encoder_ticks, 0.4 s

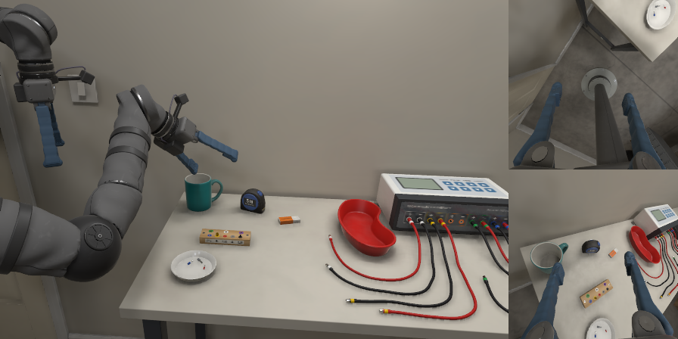R joints 54 18 -42 92 48 -108 45, 740 -150 1008, 73 -10 -67, 29 -85 44, 124. L joints 110 21 -94 110 -105 105 -146, 416 11 1074, 0 0 -100, -35 -94 0, 124. Camera 201 -815 1347, 67 64 -39, 70 -72 2
2667,2250,1565,3092,2594,820,2556,124,3294,2285,979,3298,855,3243,389,124

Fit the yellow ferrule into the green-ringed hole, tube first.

2802,2347,1374,3009,2899,873,2691,124,3294,2285,979,3297,855,3243,389,124
